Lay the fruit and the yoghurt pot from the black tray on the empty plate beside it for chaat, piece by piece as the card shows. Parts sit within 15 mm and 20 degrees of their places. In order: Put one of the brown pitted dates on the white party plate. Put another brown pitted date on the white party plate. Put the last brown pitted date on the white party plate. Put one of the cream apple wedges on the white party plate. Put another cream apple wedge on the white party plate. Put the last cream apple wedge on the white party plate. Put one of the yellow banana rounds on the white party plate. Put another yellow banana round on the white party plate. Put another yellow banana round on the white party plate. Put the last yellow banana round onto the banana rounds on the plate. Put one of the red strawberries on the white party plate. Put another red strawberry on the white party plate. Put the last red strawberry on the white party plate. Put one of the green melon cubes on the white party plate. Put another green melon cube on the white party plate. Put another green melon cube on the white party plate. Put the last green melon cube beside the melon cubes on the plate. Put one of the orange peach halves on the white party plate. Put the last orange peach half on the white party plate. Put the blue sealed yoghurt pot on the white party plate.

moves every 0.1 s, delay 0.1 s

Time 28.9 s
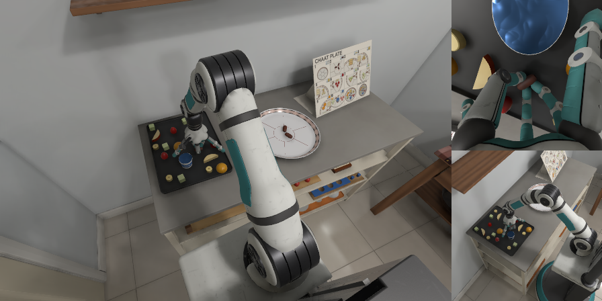C553 R467697398500600500488500599017t500485647i609465633m509514647r490515647l390464631e499562333

Ri494502505l506502505
Ri496502503l506502505
R501499499l506502504
R501493499i498501501l506502504
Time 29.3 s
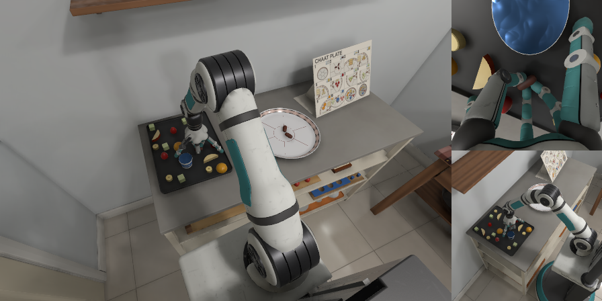C553 R467697398500600500488500599016t500485646i601467639m509513646r490515647l397467637e499562333

R501486500i497501502m496492495l506502504
R501476500i495501503l507502504
R504470500i495501503l507502504
R513469502
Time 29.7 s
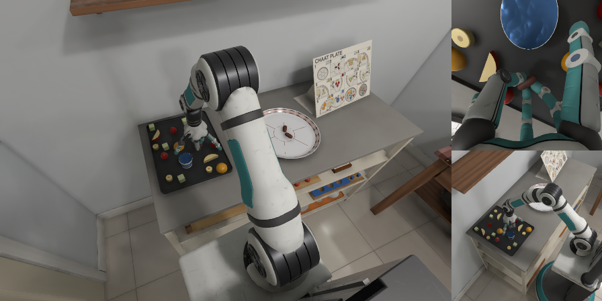C553 R468689398500600501488499599016t500485646i597468641m509513646r490515647l405469642e500559330

R525473505499499500500i497501501r505491495l505502502
R537482509499498500500
R546492512500498500500i498501501
R550497513i496502502
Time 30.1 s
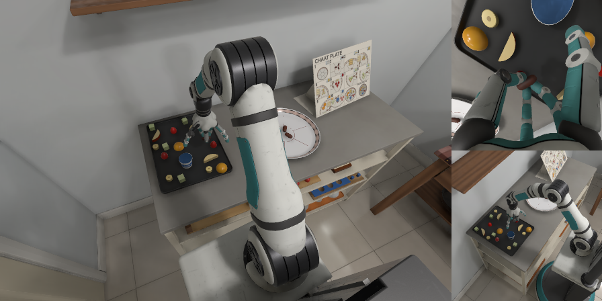C553 R477680401500600500486500599016t500485646i593469643m509513646r490514646l410471645e507553327

R550499512500499500500
R550499512500498500500
R550499512500498499500
R550499512500498499500
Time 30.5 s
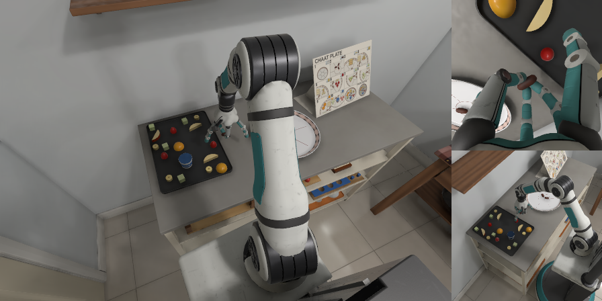C553 R499679407499600500484500599016t500485646i590471645m509513646r490514646l411471645e516553329

R550500511500498500500
R550500512500498500500
R549499512501498499500i499500500m497492496r504491495
R549499512501498499500
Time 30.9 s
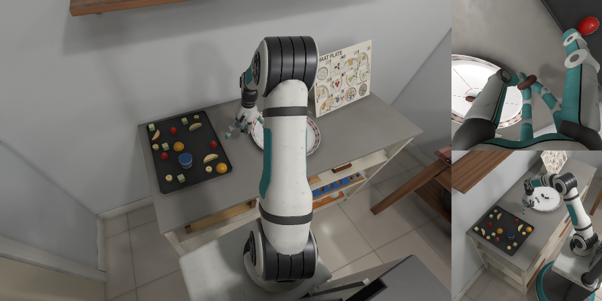C553 R521680412499600500481500598016t500485646i590471645m509513646r490514646l411471645e526554332

R549499512
R550499512500499500500
R549500511500498500500
R548504511500498499500
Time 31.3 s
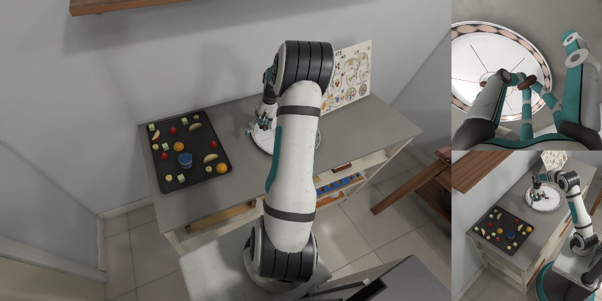C553 R546680419499600500478500598016t500485646i589471645m509513646r490514646l411471645e535558335

R545510511500498499500
R535519508
R522527504
R510528502
